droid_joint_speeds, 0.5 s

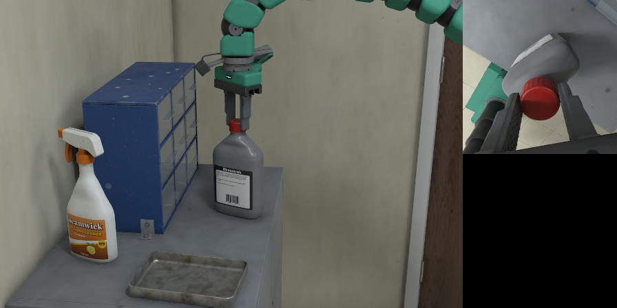R joints -28 16 17 9 -21 29 135, 682 37 1123, 1 0 -100, 73 -68 0, 38. Torso joints 421. Camera 488 1411 1547, 14 -93 -34, -99 -15 -1

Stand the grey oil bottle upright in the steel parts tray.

[0.00, -0.01, -0.01, 0.00, -0.01, 0.00, 0.00, 0.49, 0.001]
